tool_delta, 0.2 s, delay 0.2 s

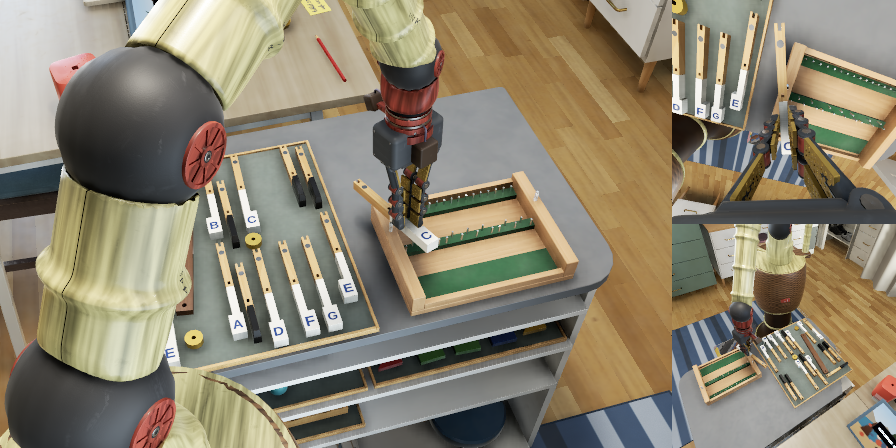R 110 905 823, 4 100 -7, 81 1 59, 11. Base. Camera 1754, 0 75 66, 100 -1 0

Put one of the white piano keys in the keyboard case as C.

R471508526503499540489
